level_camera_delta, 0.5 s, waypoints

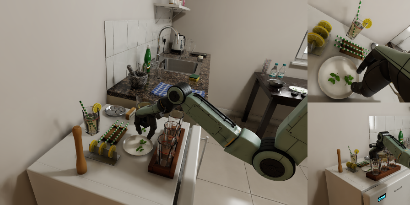R 2 478 639, 0 100 0, -80 0 59, 16, tips 19 31 149, 20 81 150, 8 52 89, -13 48 80. Camera 527, 4 45 89, 100 -9 0

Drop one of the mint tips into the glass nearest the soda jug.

R498517493500498500499t500500500i500500500m500500500r500500500
